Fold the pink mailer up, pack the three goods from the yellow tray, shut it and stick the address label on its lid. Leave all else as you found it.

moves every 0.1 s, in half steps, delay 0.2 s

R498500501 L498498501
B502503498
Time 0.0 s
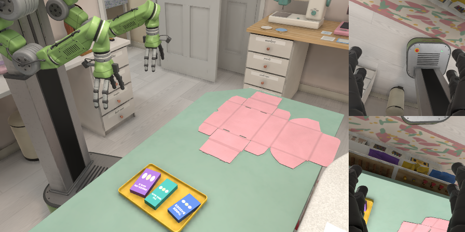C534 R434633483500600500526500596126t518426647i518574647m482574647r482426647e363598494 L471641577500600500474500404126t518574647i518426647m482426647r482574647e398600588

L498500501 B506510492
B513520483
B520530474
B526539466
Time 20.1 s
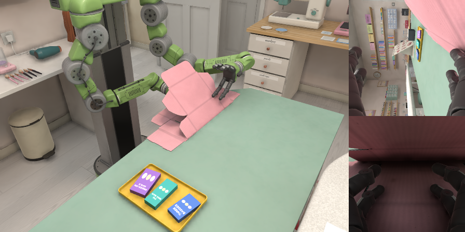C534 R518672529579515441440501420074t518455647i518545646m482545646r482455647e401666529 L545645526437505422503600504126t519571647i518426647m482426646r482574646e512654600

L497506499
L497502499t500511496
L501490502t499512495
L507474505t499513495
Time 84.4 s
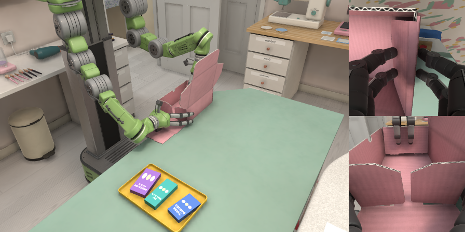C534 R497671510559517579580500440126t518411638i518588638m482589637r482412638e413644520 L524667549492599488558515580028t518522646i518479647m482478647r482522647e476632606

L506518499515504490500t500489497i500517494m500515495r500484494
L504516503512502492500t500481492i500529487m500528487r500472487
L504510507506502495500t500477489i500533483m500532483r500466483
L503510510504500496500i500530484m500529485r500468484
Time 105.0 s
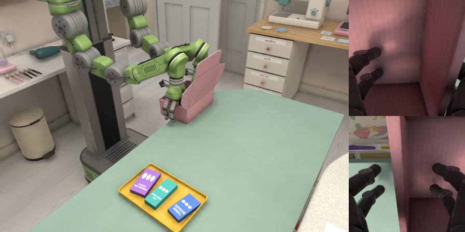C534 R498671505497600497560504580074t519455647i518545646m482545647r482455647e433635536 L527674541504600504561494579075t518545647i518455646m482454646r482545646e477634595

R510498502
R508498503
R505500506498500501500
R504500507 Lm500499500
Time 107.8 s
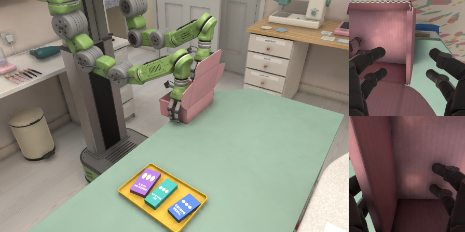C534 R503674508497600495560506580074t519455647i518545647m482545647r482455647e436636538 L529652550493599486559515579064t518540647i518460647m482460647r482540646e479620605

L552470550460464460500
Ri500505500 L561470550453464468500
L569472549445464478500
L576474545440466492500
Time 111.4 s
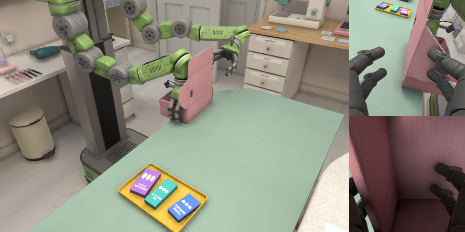C534 R503674509497600496560505580078t519455647i518549647m482546647r482455647e436637538 L549637548449536422414484548062t518537646i518460647m482460647r482541646e506609618

L462504459491508504500t500495500i500505500m500505500r500495500
Ri500499501 L473506460491506504500t500495500i500505500m500505500r500495500
Ri500499500m500501500 L480506461491506504500t500496501i500505500m500505500r500495500
Ri500498500 L483504466491504504500t500496501i500505500m500505500r500495500
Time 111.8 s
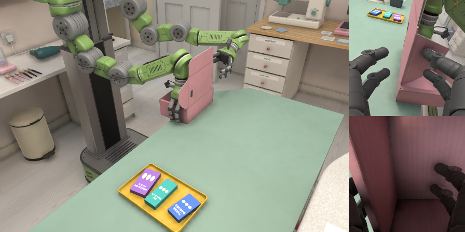C534 R503674509497600496560505580078t519455647i518548647m482545647r482455647e437637538 L542638541443529423418483554046t518528646i518466647m482466647r482534647e505614615

L487504473494502505500t500501500i500505500m500505500r500495500
Ri500497501 L488504479494502505500t500502500i500501500m500505500r500495500
L487502482495502503500m500506500r500495500
Ri500496501 L487504482495502503500m500506500r500495500
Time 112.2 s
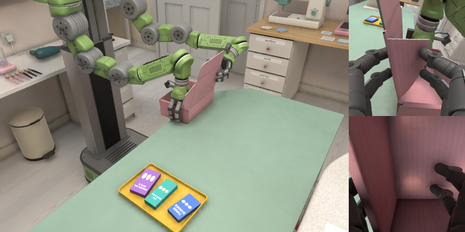C534 R503674509497600496560505580078t519455647i518548646m482545646r482455647e437637538 L539639535440523423420483558038t518525647i518471647m482472647r482528647e505615612

L487502482495502503500m500501500r500495500
Ri500495501 L489502483496500504500r500495500
L494500487r500495500
L496500493498500501500t500493498i500510497m500511497r500492497
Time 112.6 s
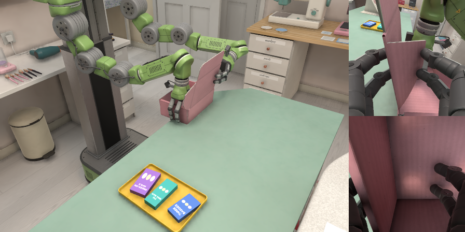C534 R503674509497600496560505580077t519455647i518548646m482545646r482455647e437637538 L537639532438519424421484560040t518527647i518470647m482475647r482523647e506616610

Ri500494501 L498500492i500510498
Rm500502501 L498502492498500501500t500494498i500510498m500512497r500493497
Ri500493501 L499500494t500496499i500507498m500509497r500493498
L497500495498498501500t500495499i500507498m500510497r500491498
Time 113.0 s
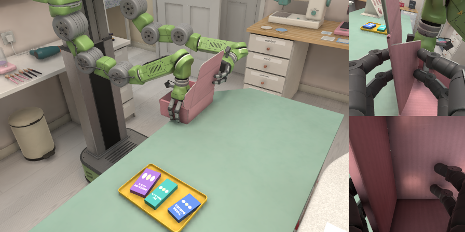C534 R503674509497600496560505580077t519455647i518548646m482545646r482455647e437637538 L537640530438516423422484560028t518521645i518478645m482480646r482518645e506616609

Ri500493501 L496500493t500495499i500507498m500510497r500490497
Ri500492501 L496500493498500501500t500494499i500508498m500511497r500489497
Rm500503500 L498500492498500501500t500494499i500508498m500511497r500489496
Ri500492500 Lt500494499i500508498m500512497r500488496
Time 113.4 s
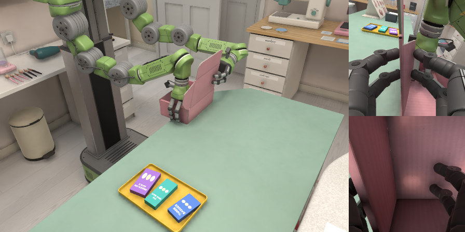C534 R503674509497600496560505580077t519455647i518547647m482545647r482455647e436637538 L537640529438515423421484560015t518516644i518485643m482487644r482513644e506617608

Lt500494499i500508498m500512497r500488496
Ri500492500 Lt500494498i500508498m500513496r500486495
Rm500504500 Lt500493497i500509496m500514494r500484493
Li500510496m500515493r500483492
Rt500504500m500496500r500505500 Lt500496499i500505498m500508497r500491497
Ri500495500 L496498502t500501500i500499500m500500501r500500501
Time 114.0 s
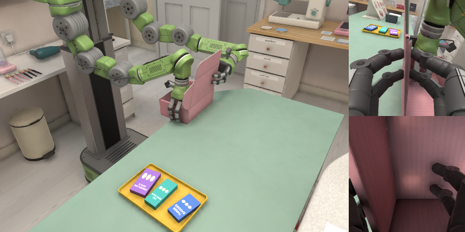C534 R503674509497600495560505580074t519455647i518545646m482545647r482455647e437637538 L538640528438514423421484560006t518511644i518490643m482490644r482510644e507616608

Rt500500499i500499500m500499500r500500499 L496498504m500499500r500501500e499512503
Rt500505499i500490500m500491500r500507499 L496498506t500502500i500498500m500499500r500502500e497516504
Rt500511499i500482499m500483499r500515498e503504501 L495498507t500502500i500498500m500499499r500502499e497518504
Rt500515498i500477497m500477497r500520497e501500502 L497498508t500503500i500498500m500499499r500502499e500514504
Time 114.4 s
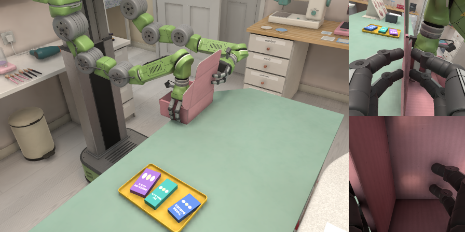C534 R503674509497600496560505580071t519457646i518544646m482544646r482458646e437637538 L537640529438514423421484560009t518513644i518488644m482488645r482512645e507617608

Rt500509499i500486498m500486498r500514498 L498498510t500510501i500490501m500490500r500512500e502512504
Rt500509499i500493500m500493500r500512499e503500501 L502498513t500519501i500480502m500480501r500521501e503510505
Rt500506500i500499501r500507500e503498501 L504498516t500527501i500477502m500472501r500529501e504510504
Rt500503501i500501502m500501502r500504501e503496501 L504498518t500527499i500479501m500480501r500519501e505508506
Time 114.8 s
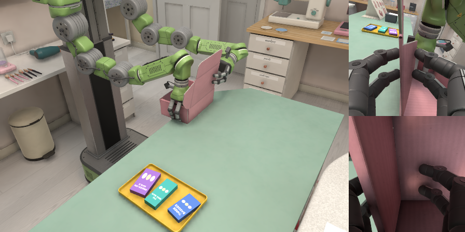C534 R502675508496600495560506580041t519468645i518525644m482525644r482470645e436637538 L537640530438514423421484560024t518521645i518481644m482481645r482519645e506621609

Rt500501500i500503501m500503501r500502500e503496501 L504498516t500520499i500490501m500490501r500509501e505506506
Ri500504501m500504501r500501500e502496499 L504498516t500504500m500498500r500501500e505506506
Rt500499500i500505501r500499500 L505498515t500493501m500501500e507504505
Rm500505501 L507500514t500490501m500501500r500499500
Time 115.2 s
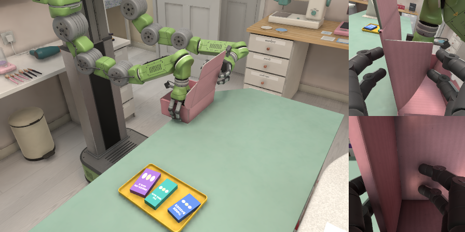C534 R503675508496600494560507580039t519470646i518525645m482525645r482471646e436636538 L539639534438514423421484560076t518551645i518459647m482459646r482542647e506623611

R496494502t500501500i500502501m500502501r500501500 L512498514
R496476502t500491500i500513501m500513501r500491500 L512498514t500499501i500502500m500502500r500498500
R495452503i500512501 L511498513t500495500i500508499m500508499r500492499
R488432508t500499501i500504501m500503501r500497501 L509500513t500498500i500500499m500500501r500500501
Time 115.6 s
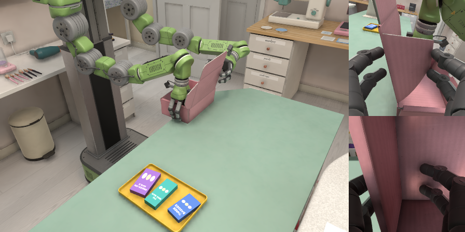C534 R503675508496600495560507580041t519469646i518527646m482527646r482470646e436635538 L541639536438514423421484560067t518542646i518459647m482459646r482541646e507623612

R479420512t500498500i500504500m500504500r500496500e489430505 L515496526500500500500i500498500m500498500r500502500e512494501
R476418514t500497500i500504500m500504500r500496500 L522496549
R474422506503504492500 L523484556499494494500m500498500
R474436493505510479500 L510470547499482485500
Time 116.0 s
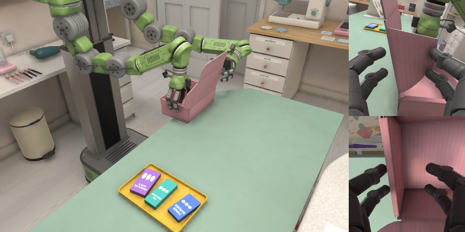C534 R500660510496600494560507580058t519463647i518537647m482537647r482463647e435626539 L545639541438514423421484560063t518540646i518461646m482461647r482539647e510621614

R474440479509516469500 L496450533499472476500
R472440461514524462500 L481438525501462466500
R472436438523532455500 L474430520506456457500
R474438419529540455500 L469436509511456450500
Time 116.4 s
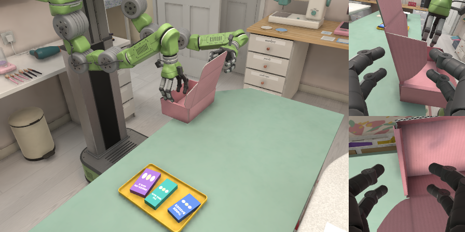C534 R497649509509600497565497576064t519460646i518540647m482540646r482460646e427620539 L548634549449519416414491551064t518540646i518460647m482460647r482540646e504626621

R477446409534544456500 L467448496514466442500
R484458405540544460500 L463464485520478437500
R489468405546544466500 L462478477526488436500
R495478409551542472500 L460488473533498437500
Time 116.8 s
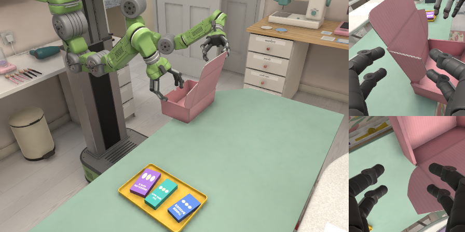C534 R493635492543590510577458548065t519460646i518540647m482540646r482460646e418620530 L542622551489539409406526523064t518540646i518460647m482459647r482540646e486635626

R499484411555542475500 L457496472540506440500
R502492419557540481500 L457502472544516445500
R506500426558536487500 L458508469547524450500
R513506436562534494500 L459516471549532455500
